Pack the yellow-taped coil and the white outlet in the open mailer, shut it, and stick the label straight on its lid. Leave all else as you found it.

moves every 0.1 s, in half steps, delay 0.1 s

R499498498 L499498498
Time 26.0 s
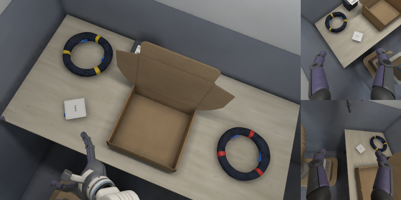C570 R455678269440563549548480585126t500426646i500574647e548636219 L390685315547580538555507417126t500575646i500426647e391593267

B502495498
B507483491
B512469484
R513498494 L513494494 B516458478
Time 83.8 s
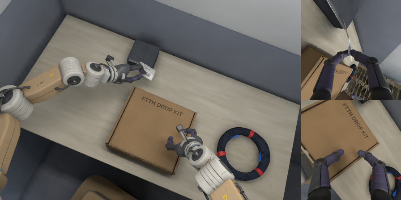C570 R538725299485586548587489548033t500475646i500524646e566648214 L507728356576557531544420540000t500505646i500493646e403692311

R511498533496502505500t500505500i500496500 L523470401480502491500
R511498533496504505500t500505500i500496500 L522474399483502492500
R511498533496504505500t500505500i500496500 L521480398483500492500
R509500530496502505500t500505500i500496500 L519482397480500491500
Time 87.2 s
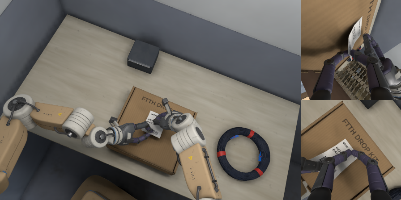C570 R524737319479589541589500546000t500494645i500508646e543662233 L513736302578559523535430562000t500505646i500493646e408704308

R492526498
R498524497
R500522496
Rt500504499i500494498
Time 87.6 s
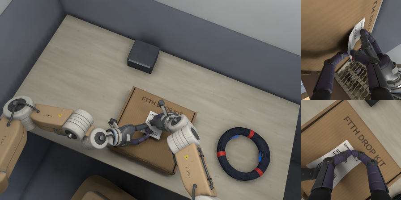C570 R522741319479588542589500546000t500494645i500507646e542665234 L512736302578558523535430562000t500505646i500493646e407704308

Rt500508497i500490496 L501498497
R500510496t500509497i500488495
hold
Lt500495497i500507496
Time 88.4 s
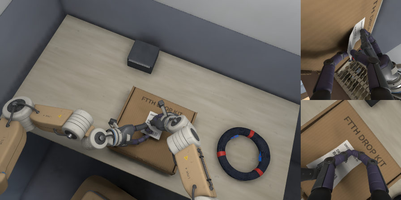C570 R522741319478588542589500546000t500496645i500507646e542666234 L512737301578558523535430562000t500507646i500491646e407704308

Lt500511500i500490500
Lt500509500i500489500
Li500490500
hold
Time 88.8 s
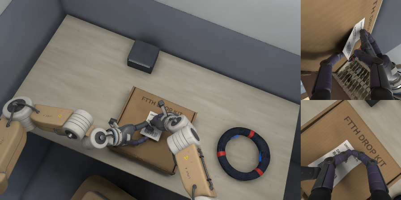C570 R522741319478588542589500546000t500496645i500507646e542666234 L513737302578558523535430562018t500516646i500482646e407704308

L498496492i500495500
Li500497501
L498496489i500498501
L498496489
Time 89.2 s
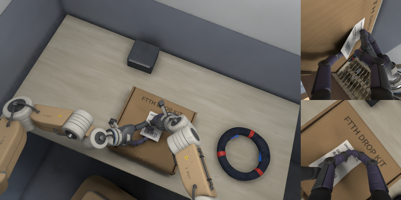C570 R522741319478588542589500546000t500496645i500507646e542666234 L512737301578558523535429562022t500517646i500479647e407704308

Li500499500
L499496491i500499500
L498496489i500500499
hold
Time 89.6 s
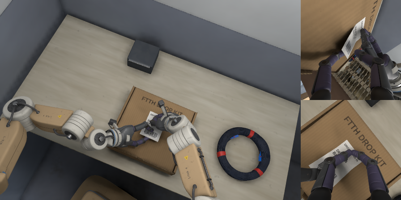C570 R522741319478588542589500546000t500496645i500507646e542666234 L512737301578558523535429562021t500517646i500480647e407704308

hold
Li500499500
Li500499500
hold
Li500501500
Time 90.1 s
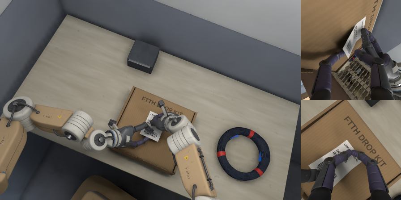C570 R522741319478588542589500546000t500496645i500507646e542666234 L512736300578558523535430562020t500517646i500481646e408704308

L498498497i500503500
hold
L500498496
L499498494
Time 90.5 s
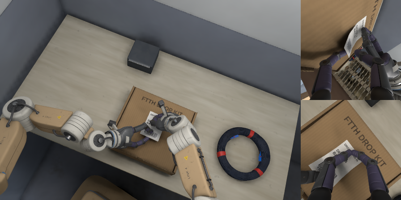C570 R522741319478588542589500546000t500496645i500507646e542666234 L512736300578558523535430562018t500517646i500483646e407704308

L499498494
L500498496
hold
L501498497
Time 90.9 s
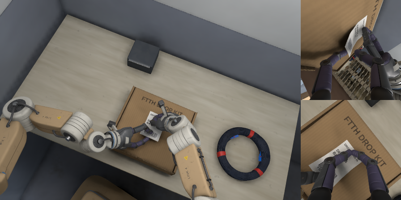C570 R522741319478588542589500546000t500496645i500507646e542666234 L512736299578558523535430562017t500517646i500483646e408704308

hold
hold
L492496479
R501510494 L482492464
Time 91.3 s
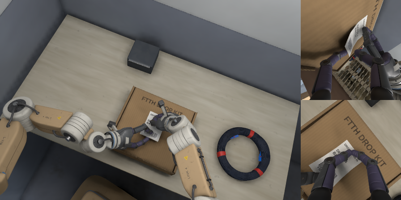C570 R522741319478588542589500546000t500496645i500507646e542666234 L511737298578559523535430562017t500517646i500483646e408704307

R500504493 L469480465
R497498488 L458470481501498502500
R490498469 L446458508501494502500
R483500454 L436450530500488500500t500503500i500497500e457438517
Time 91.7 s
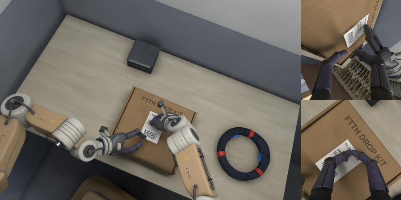C570 R521741317479588542589500546000t500496646i500508646e545664233 L502731295577558524534429562017t500517646i500483646e405698310

R486506462 L435452552500478500500e453418515
R495510480 L439458566501470502500t500505500i500495500e459410514
R498504489 L441462572499468503500i500496500e461416505
R497498483 L442462573498468501500t500505500i500494500e455422500
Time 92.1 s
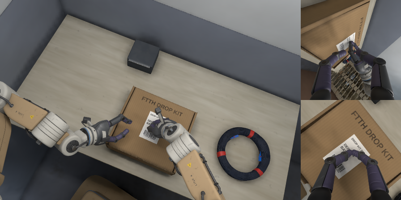C570 R520741313479588543589499545000t500497645i500508646e548662231 L490723307573558537523429567025t500521646i500480646e398685312

R489498467 L448464568500470500500e462434495
R483500454 L452466560501472502500t500506500i500494500e470444490
R487506463 L463472544501480502500e480464494
R497510483 L476482529501486502500e484480493
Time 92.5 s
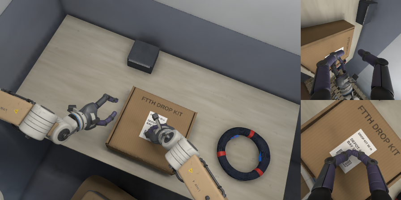C570 R517742306479588542589500545000t500497646i500508646e553660228 L478716322563558552508429570039t500528646i500473647e388669311

R499504491t500506497i500488495 L488492515e493492497
R496498486t500507496i500487494
R490498469t500508496i500486494
R484500456t500508496 L501496494500500500500
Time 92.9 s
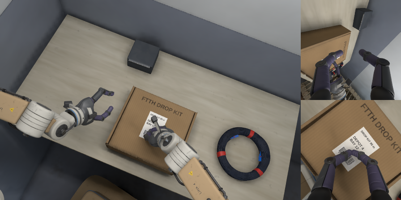C570 R516742303479588542589500545000t500496646i500508646e554659227 L476715325561559554506429571041t500529646i500472647e387667310

R488504465t500504498i500490496
R494508483t500497500i500498499
R498494492t500490500i500505500 L501498497
R500474493498500501500t500492500
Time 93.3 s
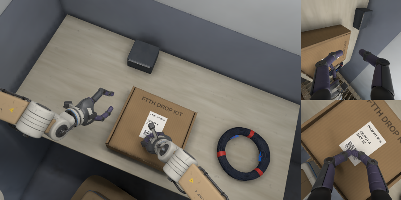C570 R514742299479588542589500546000t500492646i500509646e556658226 L476715325561559553506430571041t500529646i500472647e387667310

R511456495t500490501i500509501
R524452490500504500500
R545452482500508500500t500493500i500507500
R565454476503510501500t500495500i500505500
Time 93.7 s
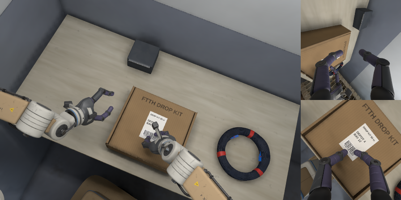C570 R519733297480588543590500543019t500482646i500517647e559652221 L476715325561559553506430571041t500529646i500472647e387667310

R579454472503512501500t500494500i500506500
R583454470501512502500
R583454470501512502500t500498500
R581454471500512500500
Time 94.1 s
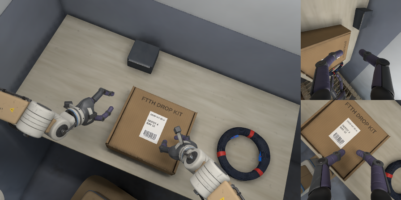C570 R536723292483587546594500534030t500477646i500523647e570647210 L476715325561559553506430571041t500529646i500472647e387667310

R578456473500512500500
R568460477502512499500
R554470481502508499500
R534478486500506500500
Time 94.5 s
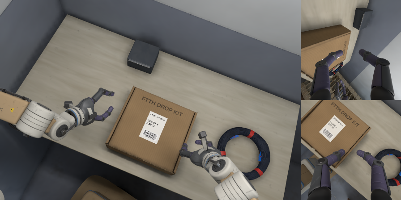C570 R551715287487587548596500527030t500477646i500523647e575644200 L476715325561559553506430571041t500529646i500472647e387667310

R515488493
hold
R499498498
hold
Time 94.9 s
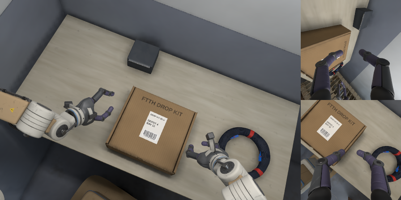C570 R553714286487587548597500526030t500477646i500523647e575644199 L476715325561559553506430571041t500529646i500472647e387667310

hold
hold
hold
hold
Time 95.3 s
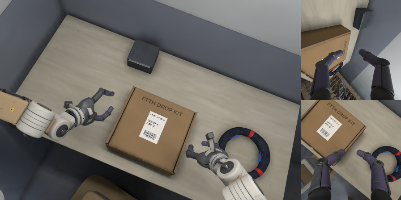C570 R553714286487587548597500526030t500477646i500523647e575644199 L476715325561559553506430571041t500529646i500472647e387667310

hold
R499498498
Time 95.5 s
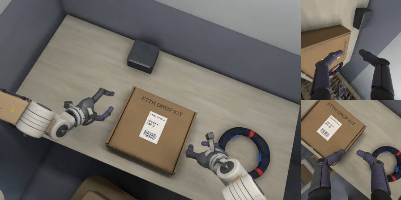C570 R553714286487587548597500526030t500477646i500523647e575644199 L476715325561559554506430571041t500529646i500472647e387667310

hold
hold
R499496498
done
